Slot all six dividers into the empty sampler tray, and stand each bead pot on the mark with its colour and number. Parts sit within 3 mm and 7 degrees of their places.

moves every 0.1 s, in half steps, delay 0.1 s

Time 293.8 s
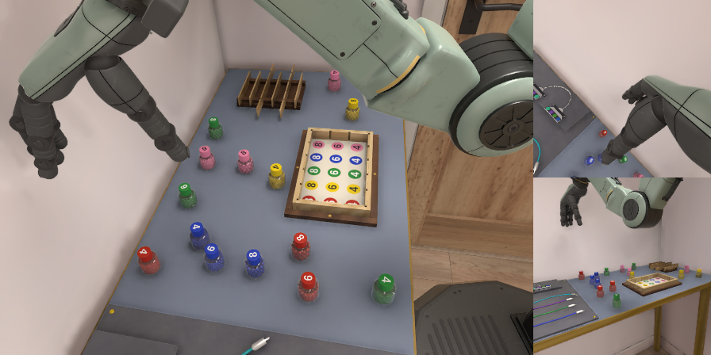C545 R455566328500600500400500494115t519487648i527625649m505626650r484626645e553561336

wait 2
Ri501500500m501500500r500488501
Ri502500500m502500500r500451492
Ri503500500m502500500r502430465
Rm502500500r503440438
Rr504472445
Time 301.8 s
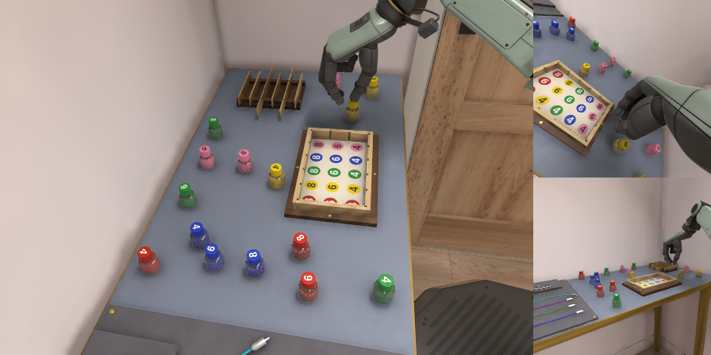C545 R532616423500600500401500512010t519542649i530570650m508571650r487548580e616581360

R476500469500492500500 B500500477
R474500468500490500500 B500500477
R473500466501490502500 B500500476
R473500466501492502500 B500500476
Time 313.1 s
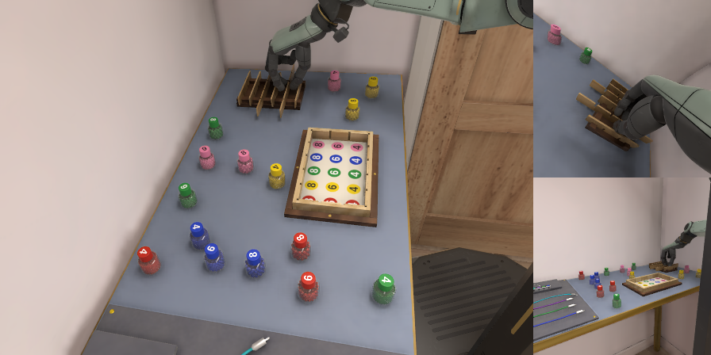C545 R503633463491600501402491520009t519542649i530571650m508569649r487548580e602563405

Rm500502501
hold
Rt500502500i500498500m500500501
Rt500505500i500495500m500497501
Rt500505500m500496501
Rt500505500i500495500m500495500
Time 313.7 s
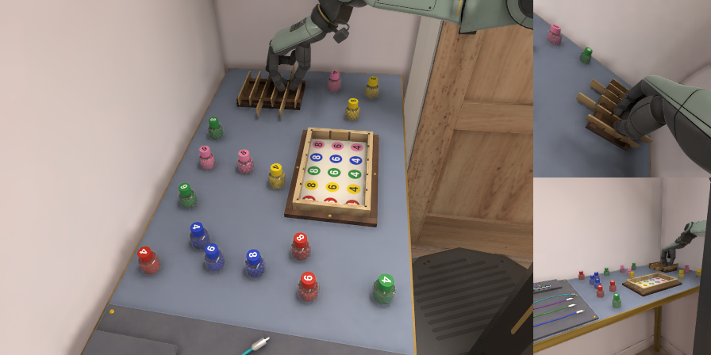C545 R503633463491600502402491520003t519545649i530568650m508567650r487548580e602563405

Rt500501500i500498500m500499500
Rt501508497i500497498m500497498r500500499
R502498499t502515494i499494497m500494496r500500496
R501478498t502519492i498492496m499492495
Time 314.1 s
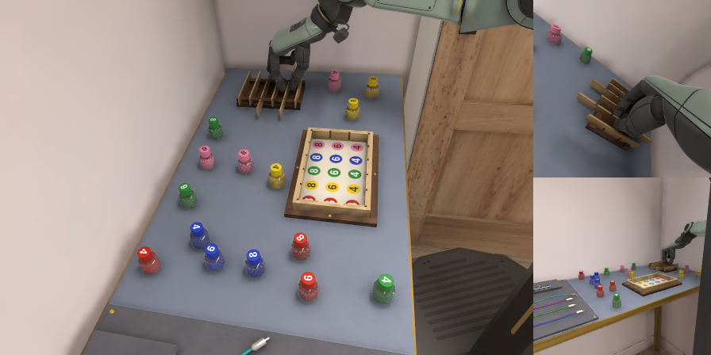C545 R503633463491600501402491520000t520547649i531565650m508565650r487548579e602563405

R502456493t502518493i498492497r500500496
R509442474r500500497
R517440451t502517494r500500497
R526460426r500500497
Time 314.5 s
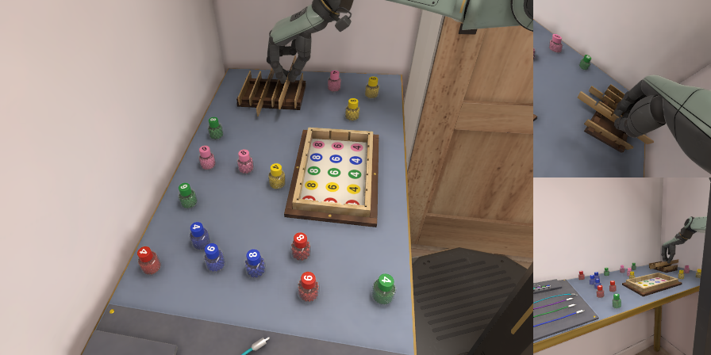C545 R504623459491600501402491520000t520548648i530565649m507565649r487548574e606565400

R534486409r500501497
R538498401
R537500399500500500500r500501497
R537502399
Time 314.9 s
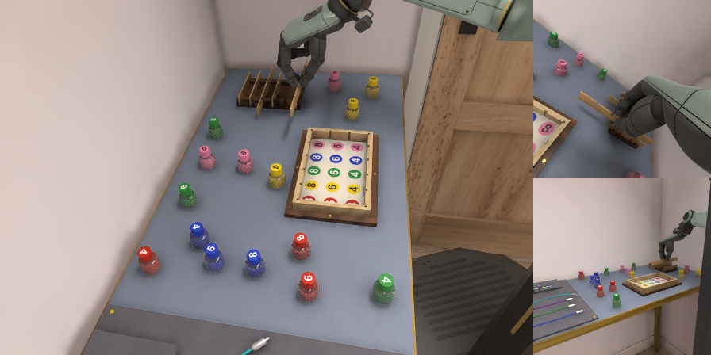C545 R513619436492600502402491520000t520548648i530565649m507565649r487549570e621567388

R537502399
R537502399r500502498
R535502400
R536500402
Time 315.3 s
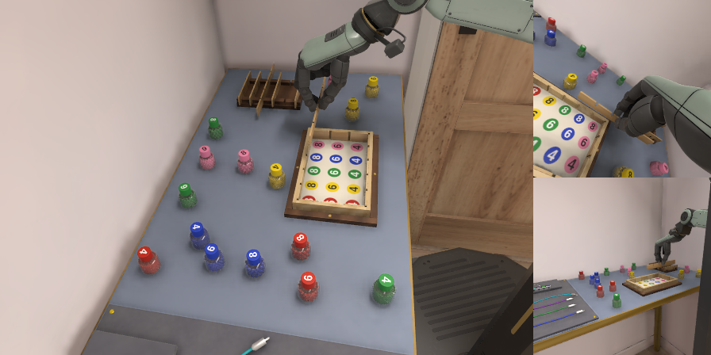C545 R520619416492600502402491520000t520548648i530565649m507565649r487551568e637566382

R536502404
R532512411
R526522426
R516534454
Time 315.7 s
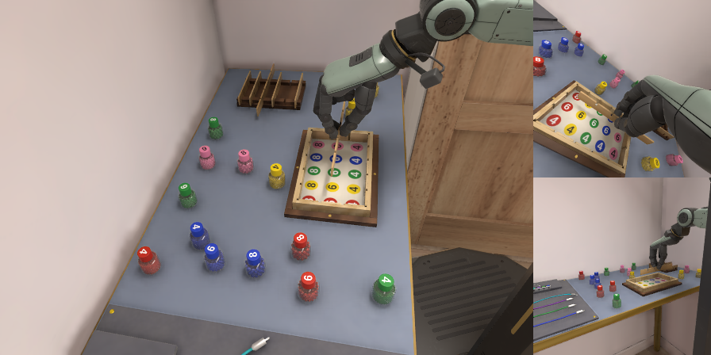C545 R528622394491600503402491520000t520548648i530565649m507565649r487551567e649564385

R507540481
R503524495
R501508498
R500500500
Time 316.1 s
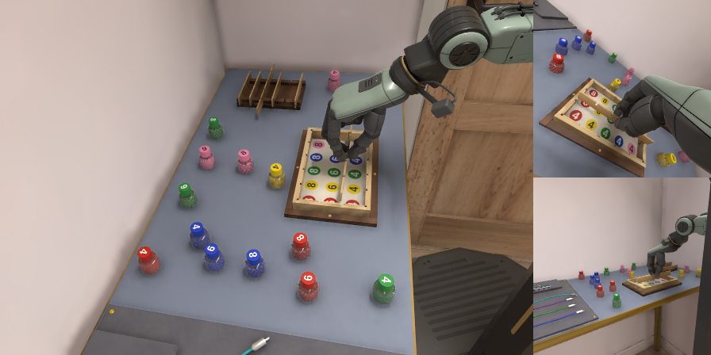C545 R529627391492600502402491520000t520548648i530565649m507565649r487551567e650563386

hold
hold
hold
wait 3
R498502501499496498500
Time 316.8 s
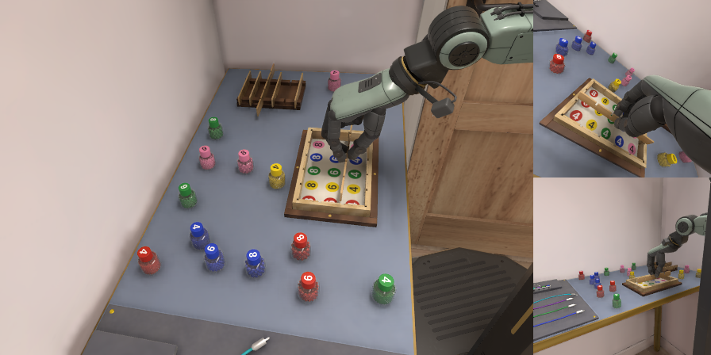C545 R529627391492600502402491520000t520548648i530565649m507565649r487551567e650563386

R498504501501492496500
R498504501
R500506500
R502506499
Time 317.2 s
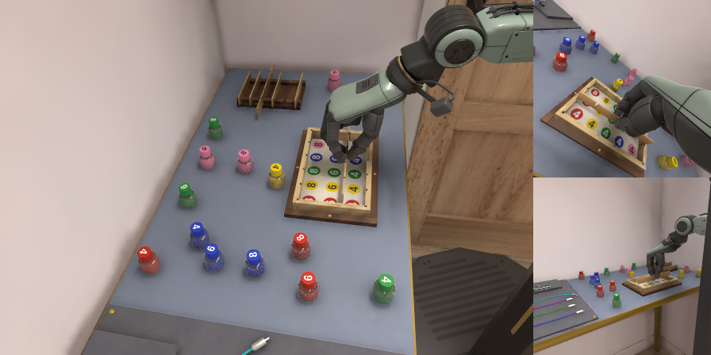C545 R529628391493600502402493517000t520548648i530565649m507565649r487551567e648564386

R502506499
Rt501517494i498491497m500492497
R499502498
R500504500
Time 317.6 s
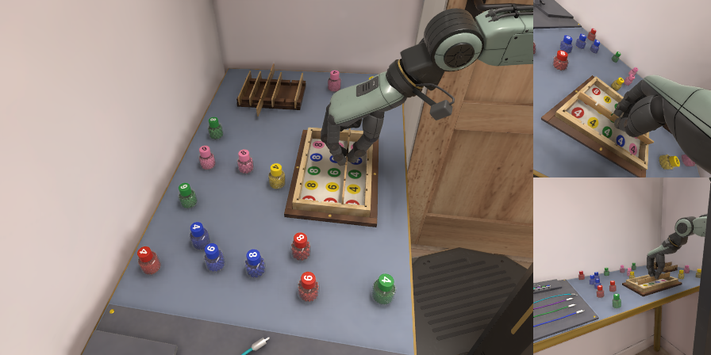C545 R529629391493600502402493517000t519548648i530565650m508565649r487551567e648564386

R500504500498500501500
R501504502
R501504502498500501500
hold
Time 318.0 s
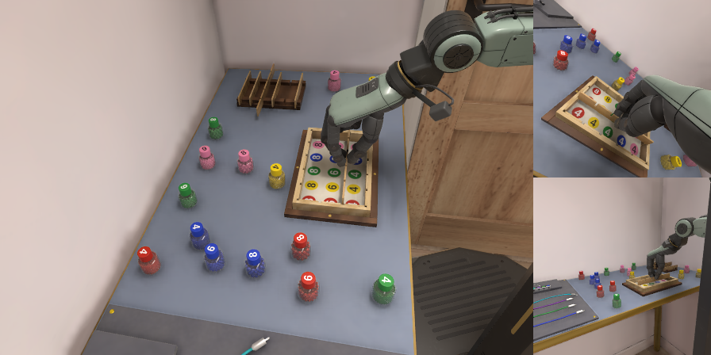C545 R529630391493600501402493517000t519548648i530565650m508565650r487551567e648564385

hold
hold
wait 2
R500506500
R500512500
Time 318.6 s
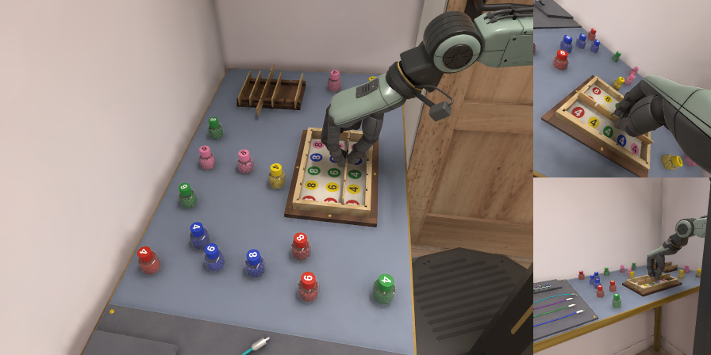C545 R529631391493600500402493517000t519548648i530565650m508565650r487551567e648564385

R500516500
R500514500
R500514500
R500514500
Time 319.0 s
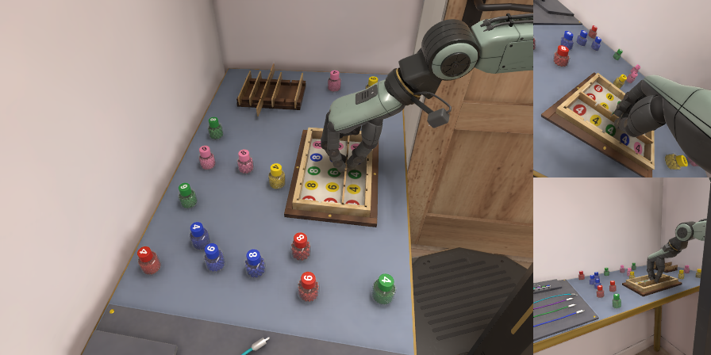C545 R529634391493600500402493517000t519548648i530565650m508565650r487551567e648564385

R500508500
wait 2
Rt501513495i499494497m500494497
Rt500504499i500498499m500498499
Rt500499500i500501500m500501500
hold
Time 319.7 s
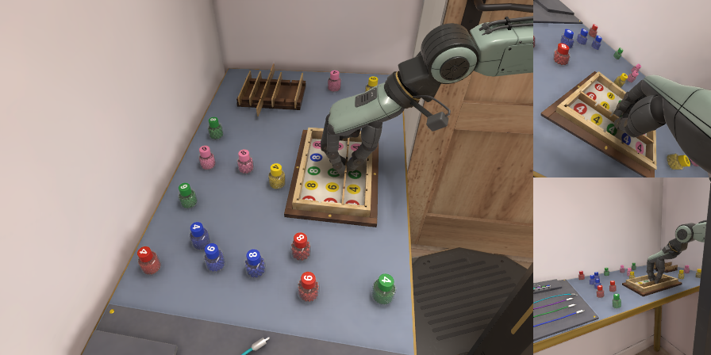C545 R529635391493600500402493517000t519546649i530566650m508565650r487551567e648564385

Rt500499500i500501500m500501500
Ri500501500m500501500
Rt500497500i500503500m500503500
Ri500503500m500503500
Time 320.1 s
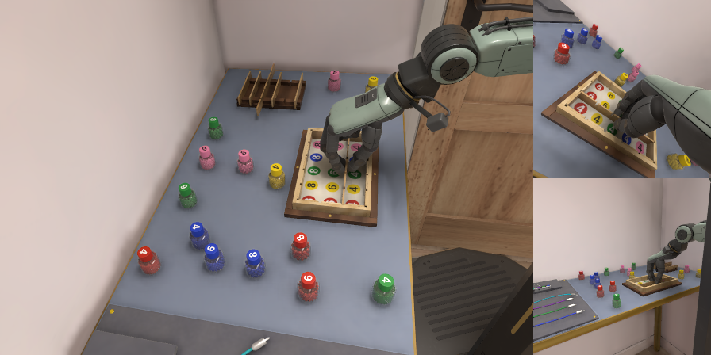C545 R529635391493600500402493517003t519545649i530567650m508567650r487551567e648564385

Rm500503500r500499501
Rm500502500r500498506
R500496500
R500478500t500499500r500499507
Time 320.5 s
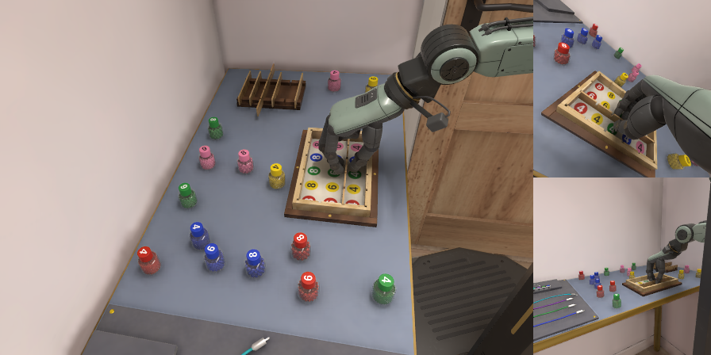C545 R529635391493600500402493517008t519543648i530570650m508570650r487550572e648564385

R499458502i500501500r500499507
R489444520
R478442540
R466462562r500500501
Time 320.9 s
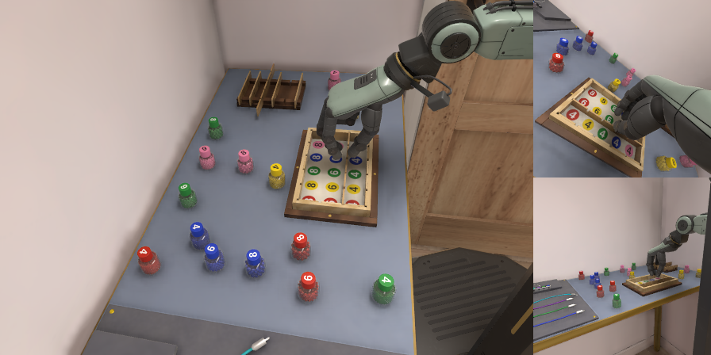C545 R527624396493600500402493517009t519542649i530571650m508570650r487549579e646564384

R455486580500502500500r500500501
R451498589
R451500589
R453500589502502501500
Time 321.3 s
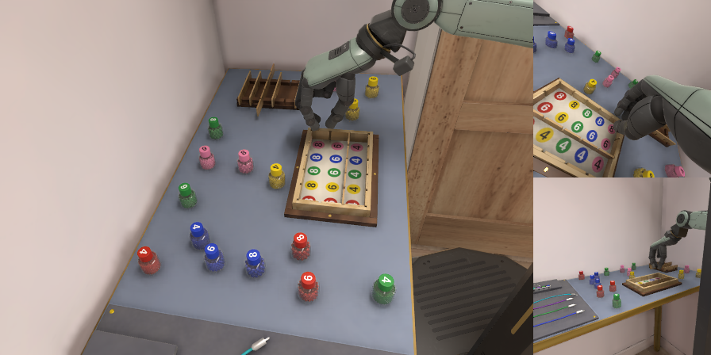C545 R516622415493600500402493517009t519542648i530571650m508570650r487548580e631567384

R453498589
R455500588
R453500589502502499500
R453500589
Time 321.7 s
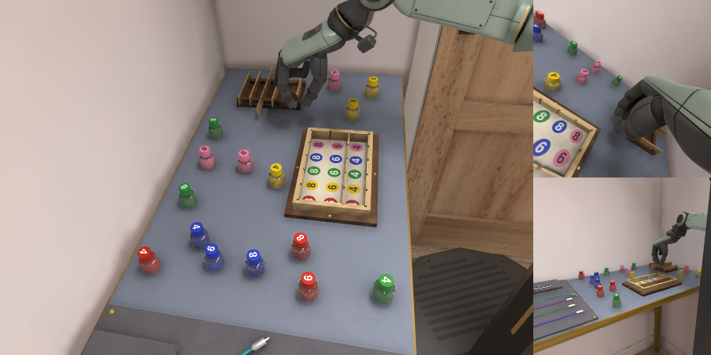C545 R504622437493600500402493518009t519542648i530571650m508570650r487549580e615567391

R453498589502502501500
R453498587
R455498586502502501500
R459502579
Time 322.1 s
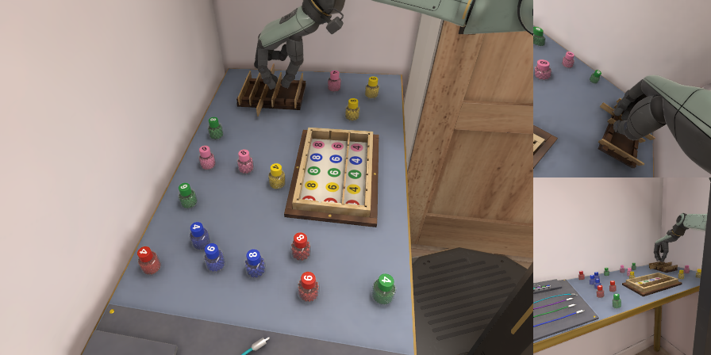C545 R495622455492600501402492519009t519542648i530571650m508570650r487549580e600563403

R463508567
R476518545
R490526524
R498520507
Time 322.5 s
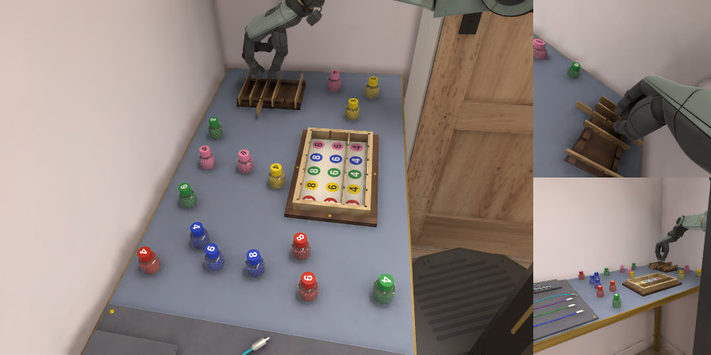C545 R490626466492600501402492520009t519542648i530571650m508570650r487549580e592559411

hold
hold
hold
hold
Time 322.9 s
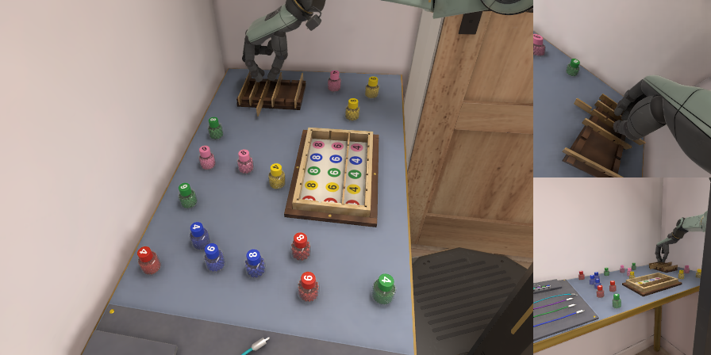C545 R490627466492600502402492520009t519542648i530571650m508570650r487549580e592559411

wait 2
R500510500
R498520501
R498522501
R500520500
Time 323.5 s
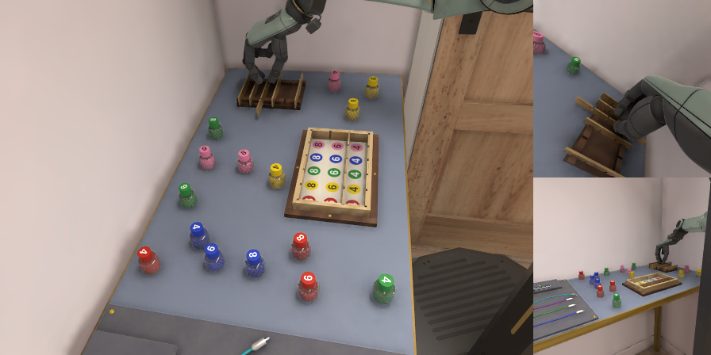C545 R489630466492600502402492520009t519542648i530571650m508570650r487549580e591559412

R502518499
R500514500
hold
R502504499
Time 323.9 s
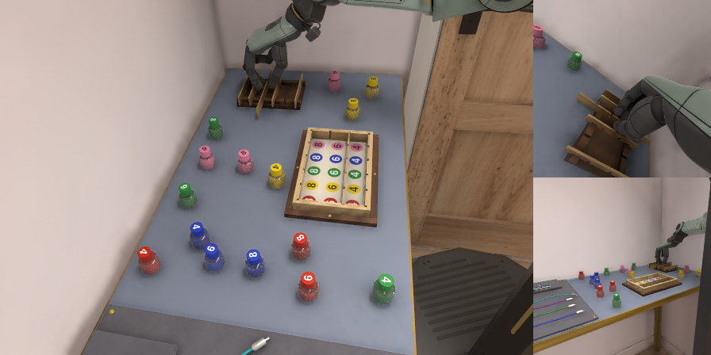C545 R489633466492600502402491520009t519542648i530571650m508569649r487549580e590559412

Rm500502501
R500504500
Rm500503501
Rm500502501
Rt500504500i500497500m500498501
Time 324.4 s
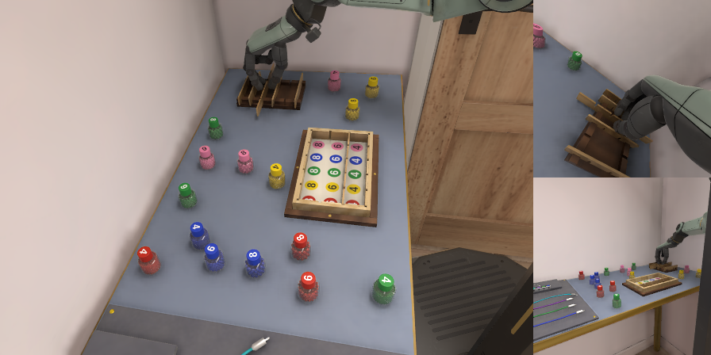C545 R489633466491600502402491520008t519542648i530571650m508569649r487549580e591559412

Ri500496500m500497501
Rt500504500i500496500m500496501
Rt500504500i500496500m500496500
Rt500499500i500496500m500501500
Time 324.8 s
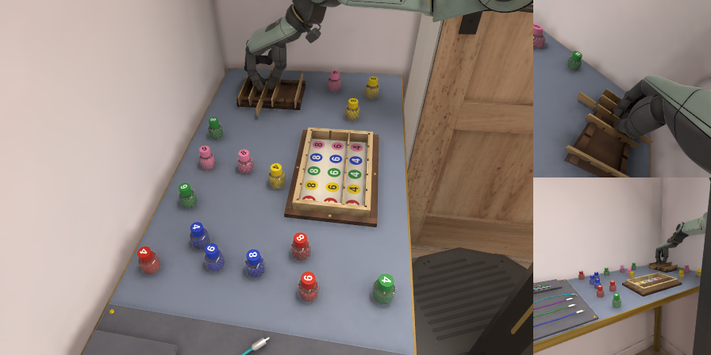C545 R489633466492600502402491520002t519545649i530567650m508566650r487549580e591559412

Rt500499500i500495500m500501500
Rt501506498i500499499m500496498r500500499
Rt502515495i499497498m500493497r500500497
Rt502521493i498494497m499491496r500500496
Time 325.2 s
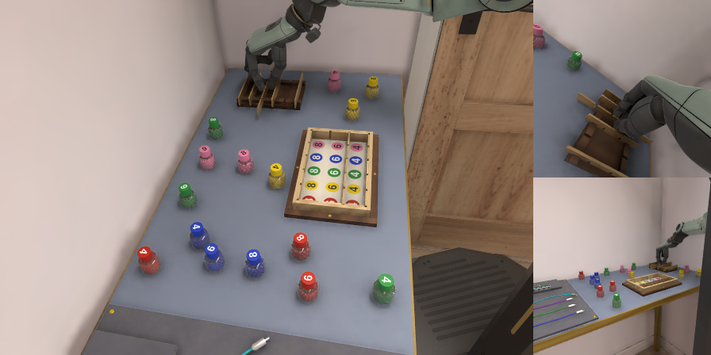C545 R489633466492600502402491520000t520546648i531565650m508564649r487549579e590559412

Ri498492497
Rt502518494m499491496r500500497
Rr500500497
R501486498r500500497
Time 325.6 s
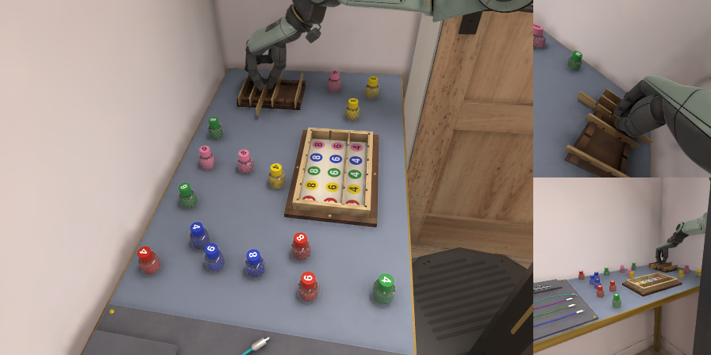C545 R489633466492600502402491520000t519548648i530565650m508565650r487549574e590559412

R501462498r500500497
R507442481r500501497
R518436455
R529454429r500501497
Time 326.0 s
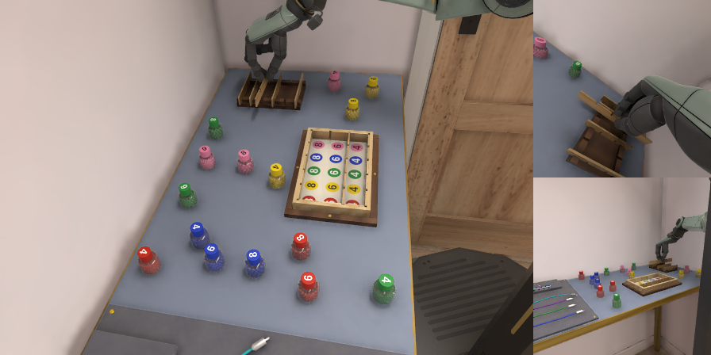C545 R491622461492600502402491520000t520548648i530565650m508564650r487549571e595561407

R537480412
R540496401
R541500398r499502499
R541502400
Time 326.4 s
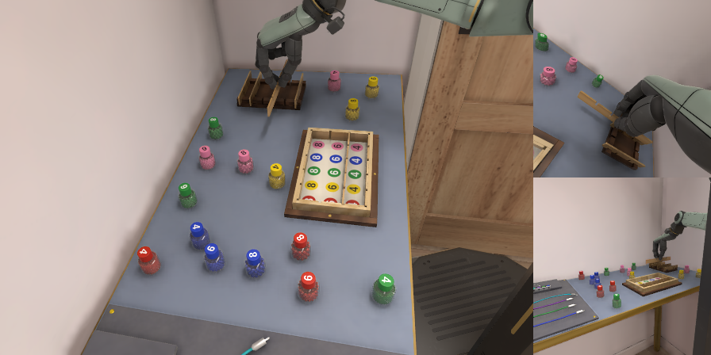C545 R500619440492600503402491520000t520548648i530565650m508564650r487550568e610566394

R541502400
R541502398498500501500
R541502400
R541502400
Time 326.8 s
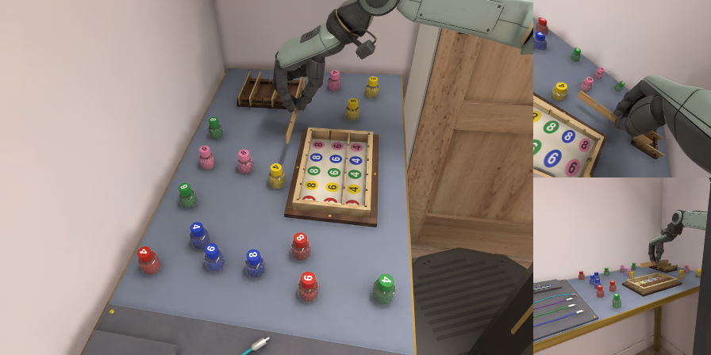C545 R509619417491600502402491520000t520548648i530565650m508564650r486552568e625567386

R541500400
R537508408
R533520420
R523530443
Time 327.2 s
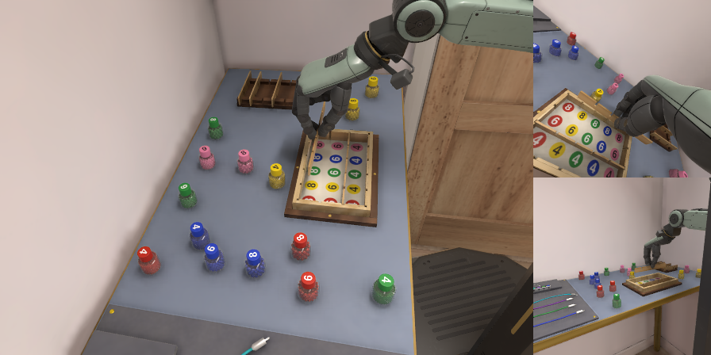C545 R518621397491600503402491520000t520548648i530565650m508564650r486552568e638566385

R511538474
R504532493
hold
hold
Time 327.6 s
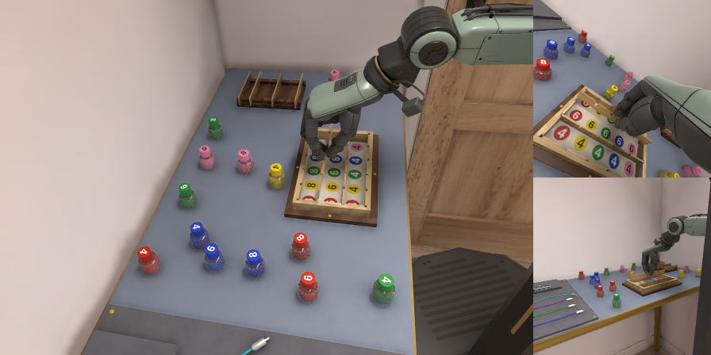C545 R519627393492600502402491520000t520548648i530565650m508564650r486552568e640566386

hold
hold
hold
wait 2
R499500498
